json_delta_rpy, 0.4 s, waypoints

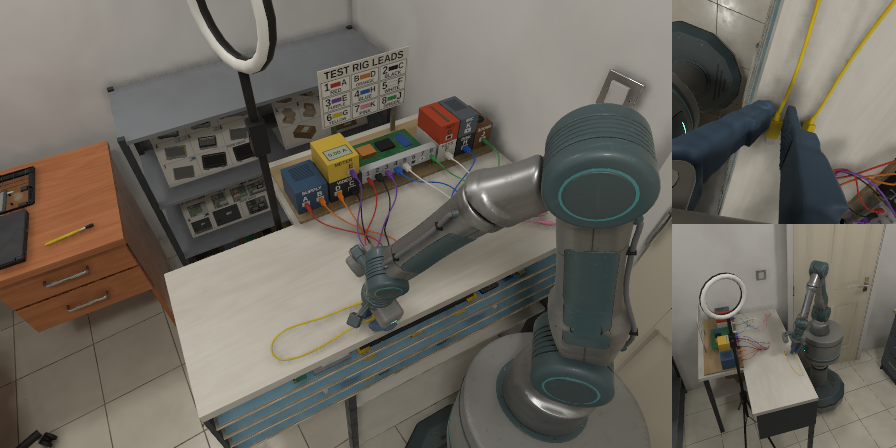R 341 216 23, 25 -2 -97, 97 6 25, 14. Base. Camera -95 472 873, 63 -27 -73, -45 -89 -6

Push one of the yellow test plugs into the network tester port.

{"arm": {"position": {"x": 0.7, "y": -0.8, "z": 28.6}, "grip": 0.09}}
